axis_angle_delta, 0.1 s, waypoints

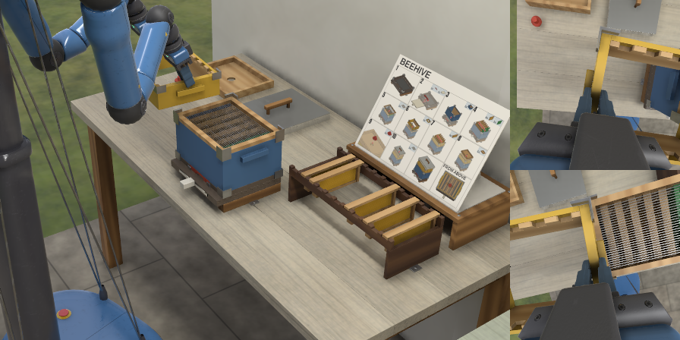R 496 -57 296, 32 -12 -94, -33 -94 0, 16. L 578 177 296, 32 -10 -94, -33 -94 -1, 16. Base. Camera -1025 -1600 1381, 64 54 -54, 65 -76 1

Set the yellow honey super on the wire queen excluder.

right position: -0.6 -6.9 0.8; rotation: -0.04 0.09 -1.00 2.0; gripper: 0.0
left position: -1.1 -6.9 0.7; rotation: -0.01 -0.02 -1.00 2.1; gripper: 0.0
base: 0.0 -0.1 0.0
